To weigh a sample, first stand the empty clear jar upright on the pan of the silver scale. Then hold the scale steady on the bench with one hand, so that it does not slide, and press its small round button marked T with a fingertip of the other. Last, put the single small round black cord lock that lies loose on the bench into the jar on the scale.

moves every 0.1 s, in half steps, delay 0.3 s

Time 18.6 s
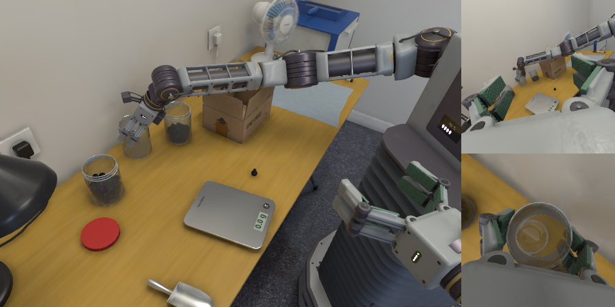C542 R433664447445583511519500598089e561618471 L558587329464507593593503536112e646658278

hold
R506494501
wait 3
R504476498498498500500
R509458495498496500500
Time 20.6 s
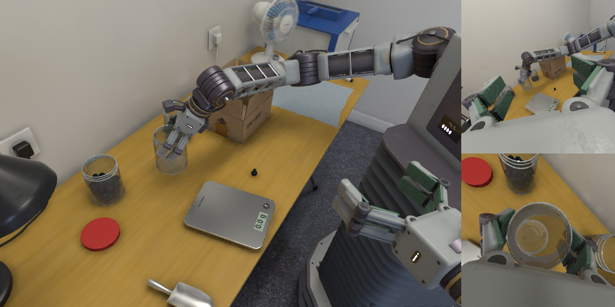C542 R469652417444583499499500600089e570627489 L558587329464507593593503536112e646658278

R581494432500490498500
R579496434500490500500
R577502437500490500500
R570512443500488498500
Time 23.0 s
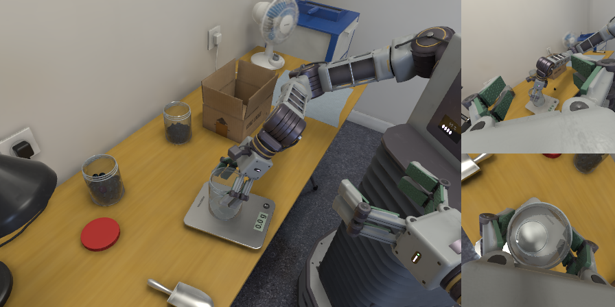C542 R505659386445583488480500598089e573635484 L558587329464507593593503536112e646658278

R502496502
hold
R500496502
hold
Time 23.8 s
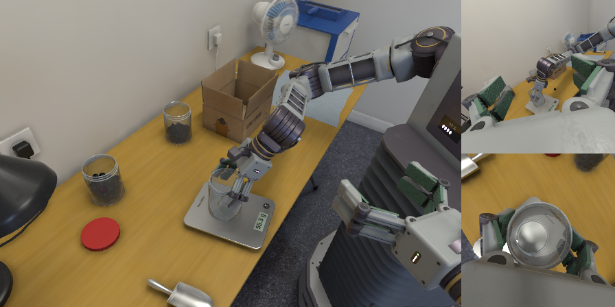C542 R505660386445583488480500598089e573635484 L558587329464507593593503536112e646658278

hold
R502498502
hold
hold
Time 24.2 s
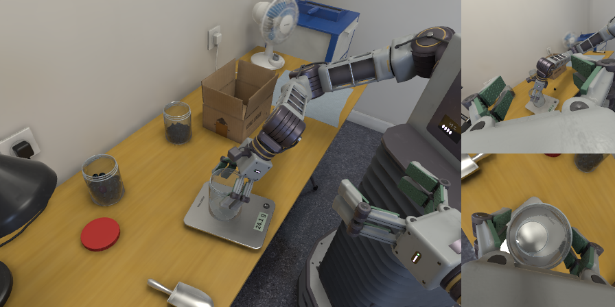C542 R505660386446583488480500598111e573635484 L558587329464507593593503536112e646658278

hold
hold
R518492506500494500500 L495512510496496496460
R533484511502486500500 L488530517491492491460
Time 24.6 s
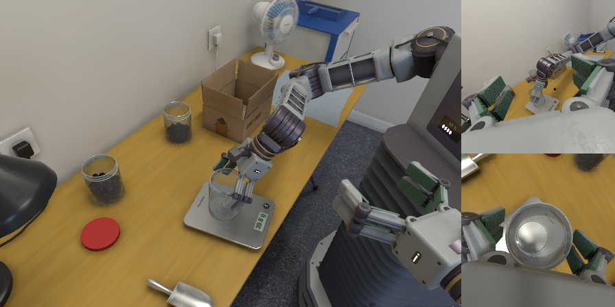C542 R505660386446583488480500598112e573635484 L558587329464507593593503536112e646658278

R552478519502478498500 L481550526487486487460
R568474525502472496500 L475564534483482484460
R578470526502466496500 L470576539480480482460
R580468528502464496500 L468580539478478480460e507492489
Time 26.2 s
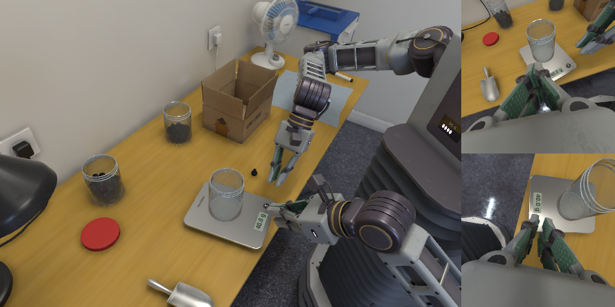C542 R539660394475588459414499551000e586629511 L533646356445569546558492581000e638655280

R485532472500480500500 L472566523482482482500e457506550
R490524479502486500500 L474560519483484484500
R495510489500492500500 L479546512487486489500
L487532507491490491500
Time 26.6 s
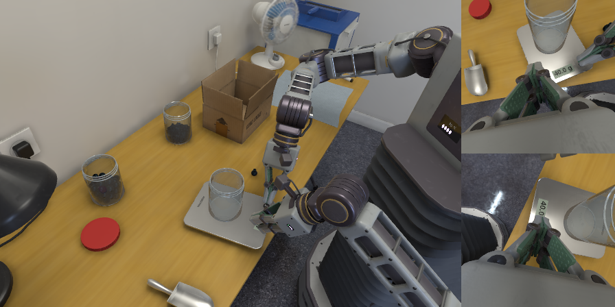C542 R535669387484588456406500535000e583633504 L526662362450582528545496589000e628656290

L494514501
R504496498
hold
hold
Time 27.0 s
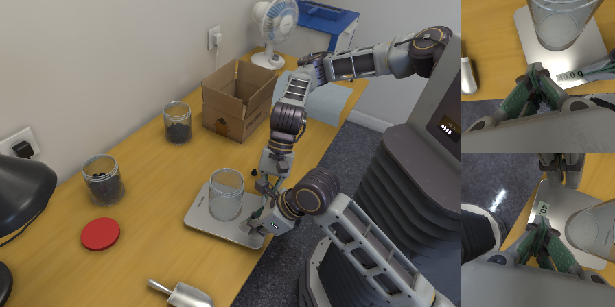C542 R534671386486588456405500531000e582633503 L522670364455587519538500592000e623655295

hold
hold
L504496500
R502498498 L504494500
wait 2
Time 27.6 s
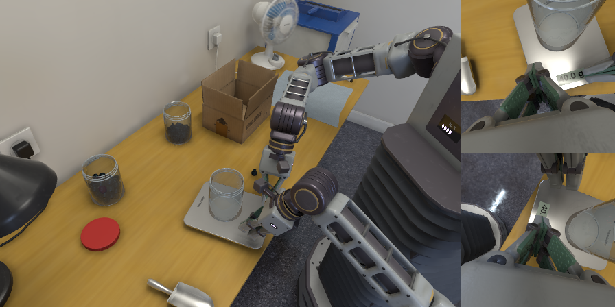C542 R534671386485588456405500532000e582633503 L522670364454587519538500592000e623656295

hold
L502504500
L502514500
L504522500
L504520500
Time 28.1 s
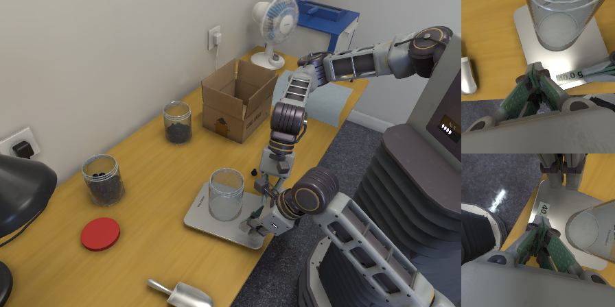C542 R534671386485588456405500532000e582634503 L522669364454587519538500592000e623656295

L502516500
L502514500
L502510498
hold
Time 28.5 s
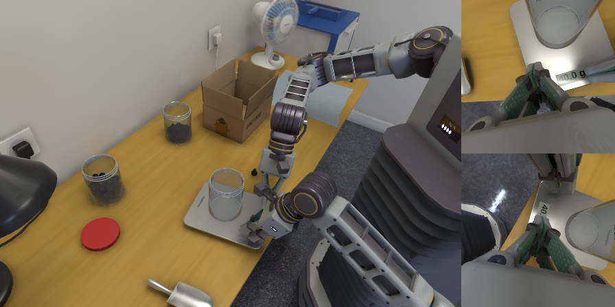C542 R534671386485588456405500532000e582634503 L522673364454587519538500592000e624657295

R500498498
hold
hold
hold
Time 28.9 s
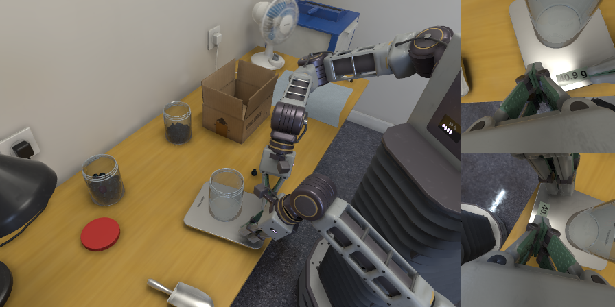C542 R534671386485588456405500532000e582634503 L522674364454587519538500592000e625657295

R502500500
R500504500 L502508500
R500506500 L502506500
R502506500
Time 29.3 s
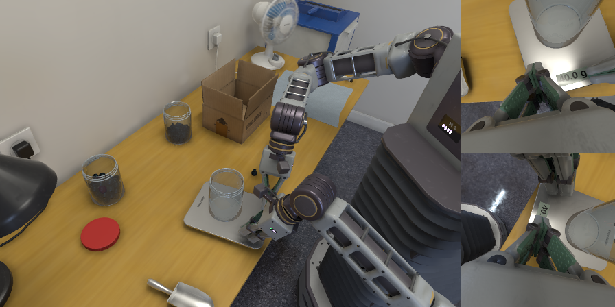C542 R534671386485588456405500532000e582634503 L522674364454587519538500592000e624657295

R502506500 L502504498500498500500
R502506500
R502506498
R502504498
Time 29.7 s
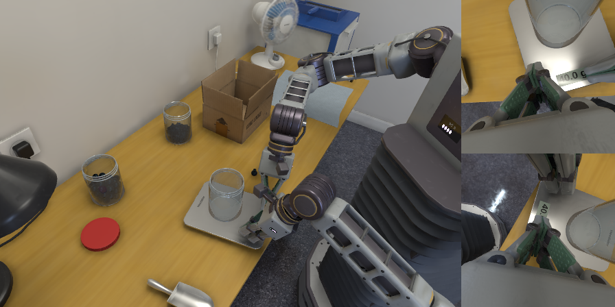C542 R534673386485588456405500532000e583634503 L522674364454587519538500592000e624657295

R502504500
R502504500
R502506500
R502508500
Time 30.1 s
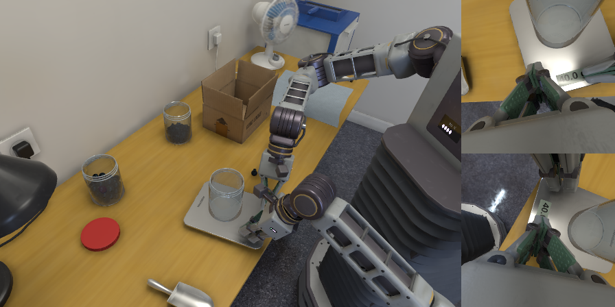C542 R534674386485588456405500532000e583635503 L522674364454587519538500593000e624657295

R502498500
hold
hold
hold
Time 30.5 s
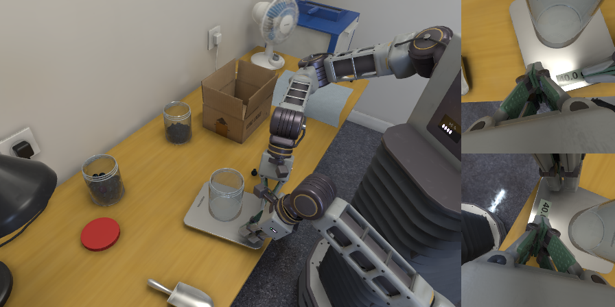C542 R534674386485588455405500532000e583635503 L522674364454587519538500593000e624657295

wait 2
R502484500
R502472500
R502474498
hold
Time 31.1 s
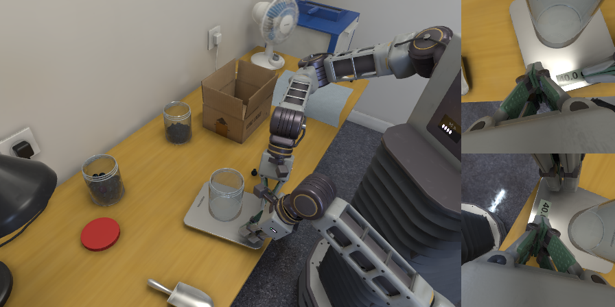C542 R534674386485588456405500532000e583634503 L522674364454587519538500593000e624657295

R500496498
hold
hold
hold
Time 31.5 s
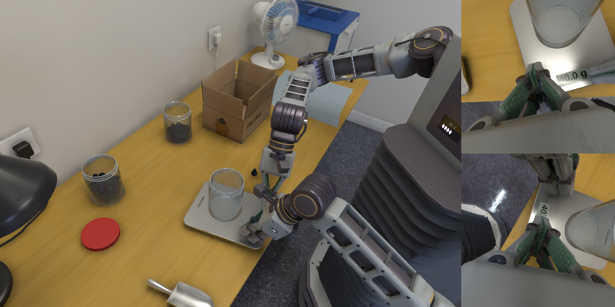C542 R534670386485588456405500532000e582633503 L522674364454587519538500593000e624657295

R501496510502506500500
R498494520502514500500
R495490534500522500500
R492488543500528500500
R491486549500534500500
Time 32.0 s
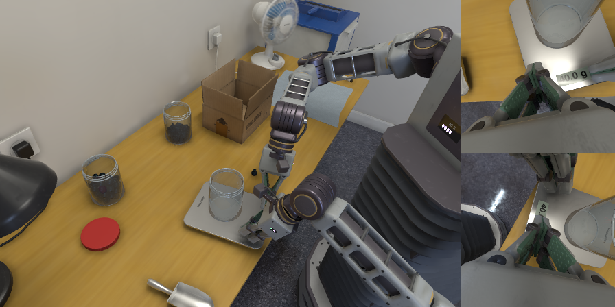C542 R534670388483589457407500536000e583633504 L522674364454587519538500593000e624657295

R493488550500536500540 L504500498
R491488551502536500540 L509486495500498500500
R489486553502536500540 L517464490500494500500
R491486553500536500539 L529440475500490498500
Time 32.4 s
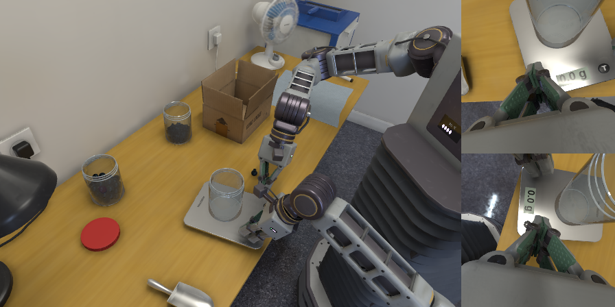C542 R532668398474589462418500557000e587630511 L522674364454587519537500593000e624657295

R493486554500536500500 L541430456498488498540
R493486552502534500500 L550434439498488498540
R491488549502534500500 L557440429498486498540e524472436
R494492544500534500500 L556448427500486498540e527468434
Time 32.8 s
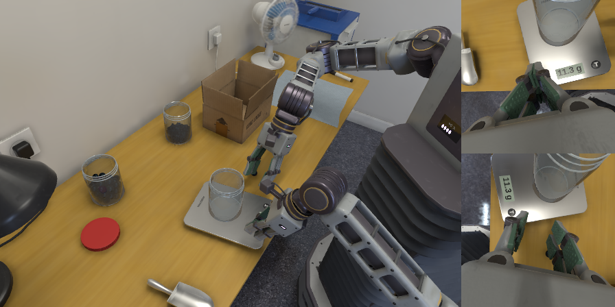C542 R529666409465589470435501576049e592627517 L528664359454587515531500595002e625655291

R494498542502534500500 L551452433500488498540
R495504534502532500500 L541464450500492496540
R495508526500528500500 L528474465498494498540
R498512516500522500500 L514486481498496498525
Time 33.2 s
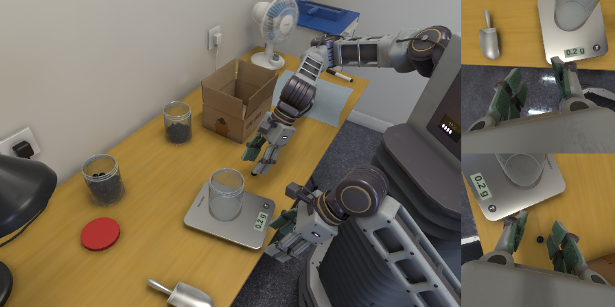C542 R527665419459589480457500590049e595624521 L539653345453588511522500597069e632650279

R499512506502516500500
R502508500
R502500500500502500500
hold
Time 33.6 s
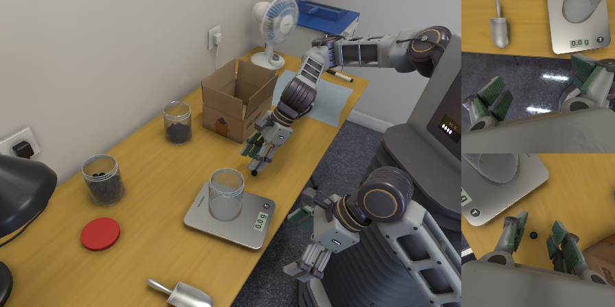C542 R526667423456589487472500596049e595626521 L543650340454588509520500598112e634649276

hold
R502510498
R502524496500500500496
R502536496
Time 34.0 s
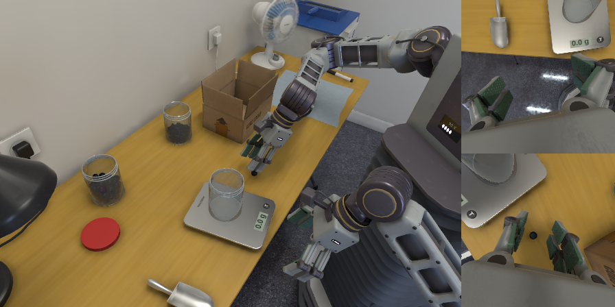C542 R526668423456589488473500596049e595626521 L543650340454588509520500598112e634649276

R502538498500500500494
R502532498
R502522500
R502512500
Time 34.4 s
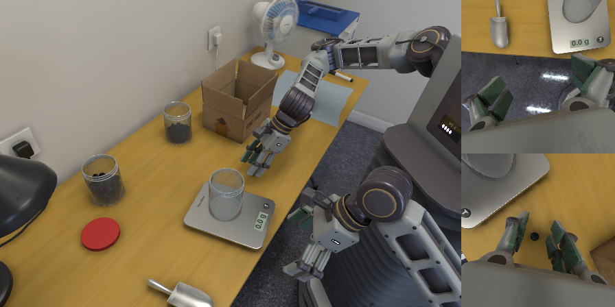C542 R526674423457589488473500596043e596627520 L542650340454588509520500598112e633649276

hold
hold
R502496500500500500471
hold
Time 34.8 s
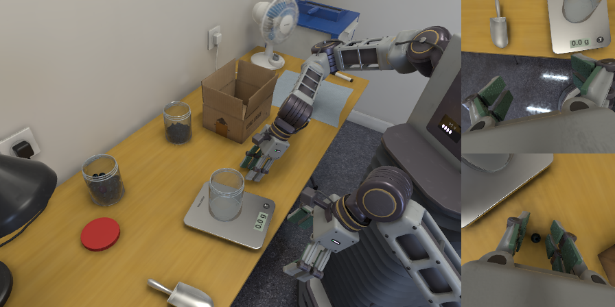C542 R526678423456589488473500596042e597629520 L542650340454588509520500598112e633649276

hold
hold
hold
hold
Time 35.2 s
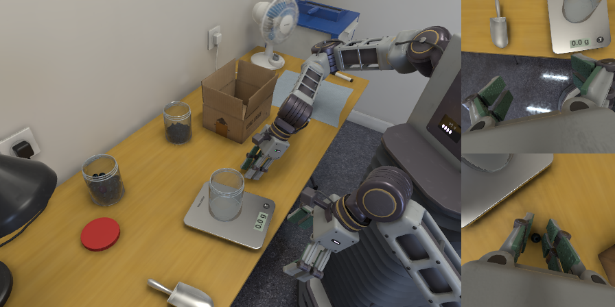C542 R526678423456589488473500596020e597629520 L542650340454588509520500598112e633649276

R502496500500500500494
hold
hold
R502498498
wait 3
R502478500502498498500
R500458498503498494500
R497434492503498488500
R493420485506498484500
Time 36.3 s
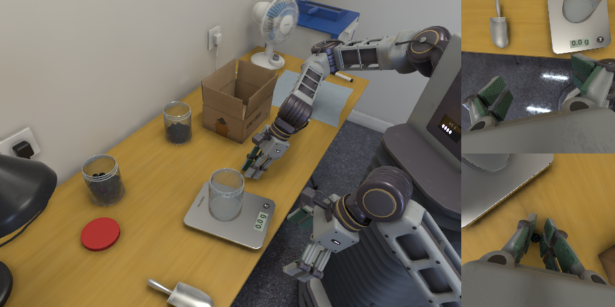C542 R526678423457589488473500596018e597629520 L542650340454588509520500598112e633649276

R487410473506496482500
R482408462506496482500
R478410456508496483500
R475414451508496483500
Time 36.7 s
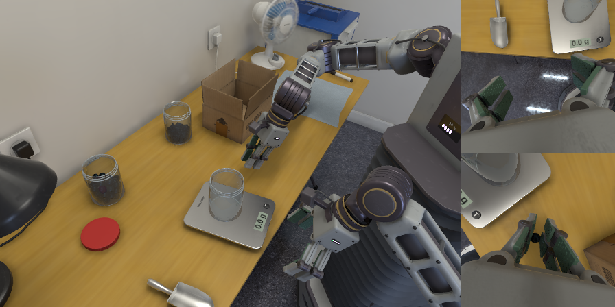C542 R525662420467594490471500596018e588627514 L542650340454588509520500598112e633649276

R472424443506496480500
R468438437506496480500e431470403
R465458430506496482500e439454409
R463474428506496482500e446440416
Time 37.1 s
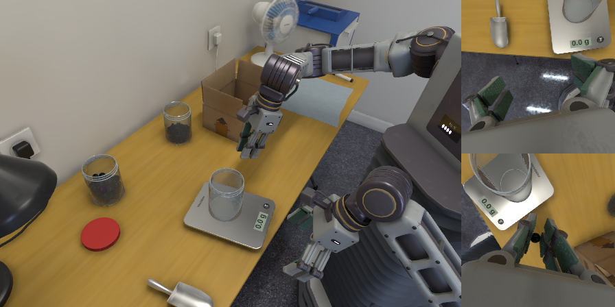C542 R520646411478597493468500595018e577626502 L542650340454588509520500598112e633649276

R463490430506496484500e456436421
R466504436505498486500e467444428
R473508451503498492500e477454445
R481508466500498496500e486466462
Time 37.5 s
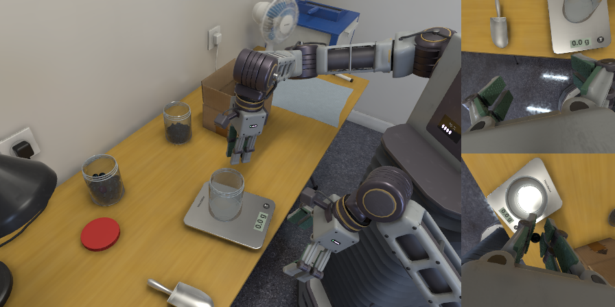C542 R512639396493600498465500594018e564616483 L542650340454588509519500598112e633649276

R491504485498500498500e494484481
R498500498e499494494
hold
hold
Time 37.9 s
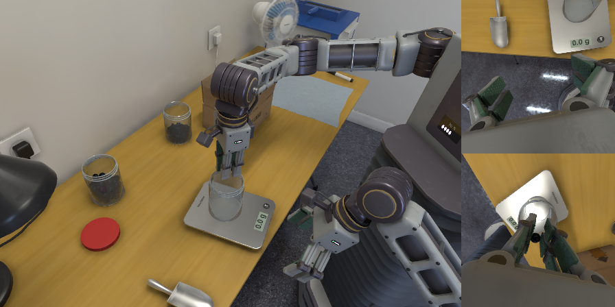C542 R507641386500600500464500593018e558606470 L542650340454588509520500598112e633649276

hold
hold
R502514498
R502530498
R502542500
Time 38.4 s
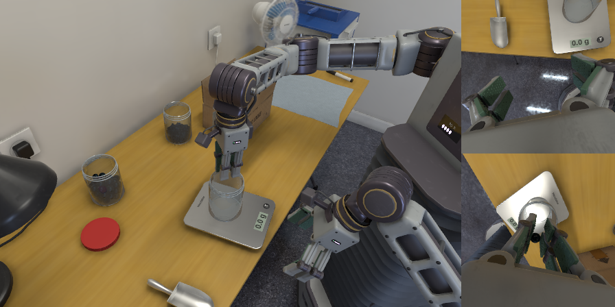C542 R506641386500600500464500593018e558605470 L542650340454588509520500598112e634649276

R502544500
R504544500
R504542500
R502542500
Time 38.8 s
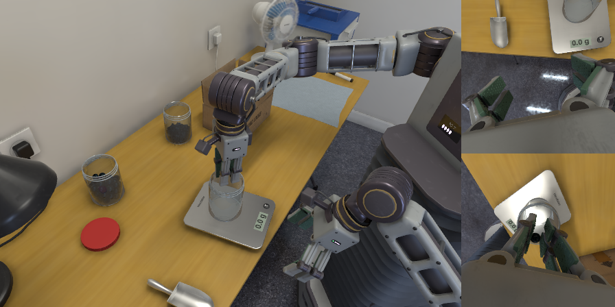C542 R506648386500600500464500593018e559609471 L542650340454588509520500598112e634649276

R502540502
R502540500
R502540502
R502536500
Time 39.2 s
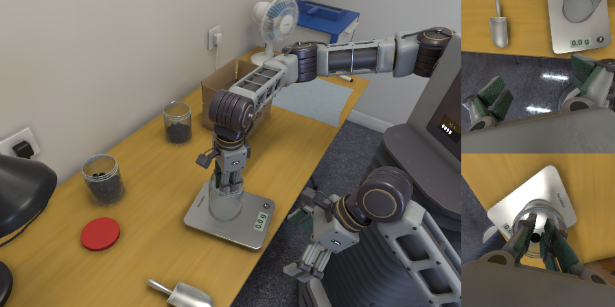C542 R506658386500600500464500593018e560612471 L542650340454588509520500598112e634649276

R502528502500500500510
R502516500500500500506
hold
hold
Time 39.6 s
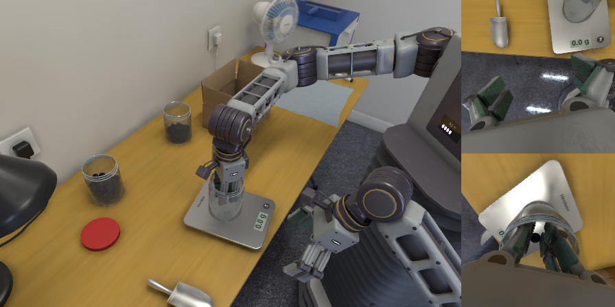C542 R506665386500600500464500593018e561615471 L542650340454588509520500598112e634649276

hold
hold
hold
hold
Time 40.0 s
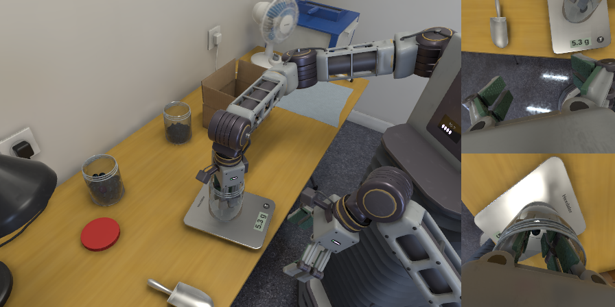C542 R506668386500600500464500593025e561616471 L542650340454588509520500598112e634649276

R502478502
R502460502
R502442500
R504434500
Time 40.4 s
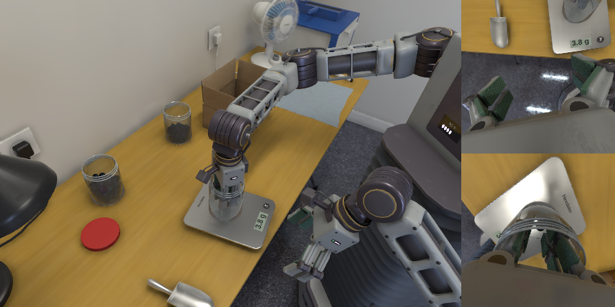C542 R506668386500600500464500593025e561615471 L542650340454588509520500598112e634649276

R502426500
R502424500
R502422500
R506420503500500502540
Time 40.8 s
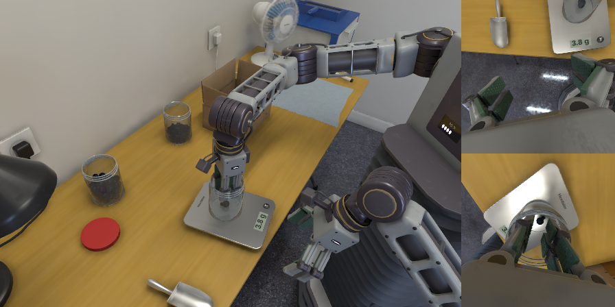C542 R506655386500600500464500593025e559610471 L542650340454588509520500598112e634649276

R521428512495500512540e501472528
R540440520492500521540e510480559
R552454527489500527540
R554464527489500529540
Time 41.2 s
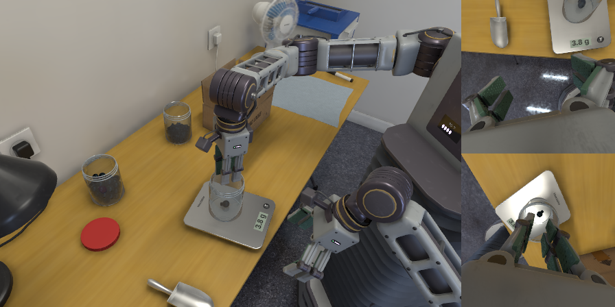C542 R507639386498600499464500593029e559604473 L542650340454588509520500598112e634649276

R552472527489500527538
R548478525489500525500
R538482520492500519500
R527486513495500514500
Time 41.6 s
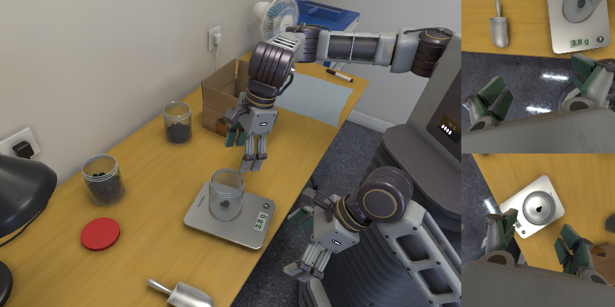C542 R517630392478597492464500593097e563603489 L543650340454588509520500598112e634649276

R516490506
R508496501500500502500
hold
R502498500
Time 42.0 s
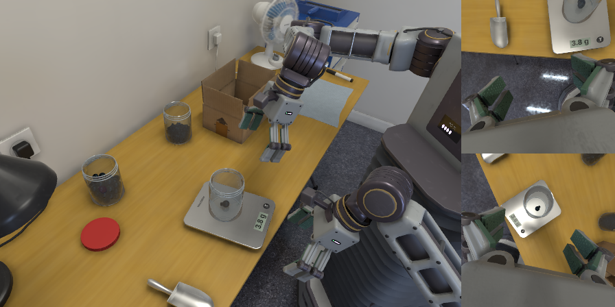C542 R524627395466593487464500593112e567603496 L543650340454588509520500598112e633649276

hold
hold
hold
hold
